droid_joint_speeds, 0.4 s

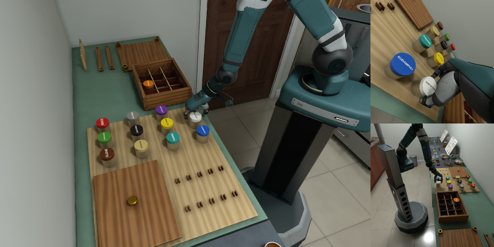R joints 62 35 135 -25 -23, 259 -380 72, -21 -11 -97, 71 -70 -7, 37, tips 15 11 124, 15 83 126, 6 43 74. Torso joints 750. Base. Camera 921 7 767, -60 -40 -70, -56 83 1

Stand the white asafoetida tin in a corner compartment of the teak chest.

[0.00, 0.01, 0.00, 0.00, 0.00, 0.70, 0.000, 0.010, 0.000, 0.000, -0.014, -0.001, 0.000, 0.000, 0.004, 0.000, 0.000, 0.000, 0.000]
